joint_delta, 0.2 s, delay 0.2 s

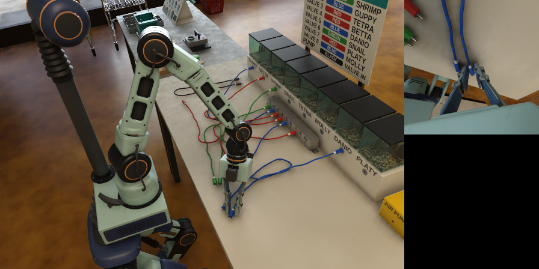R joints -13 20 -25 133 -14 39 131, 308 -130 24, -22 -26 -94, 76 -65 0, 19. Torso joints 272. Base. Camera 75 -794 929, 18 75 -63, 94 -32 -10

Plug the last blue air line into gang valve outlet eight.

R497489498499497511500481
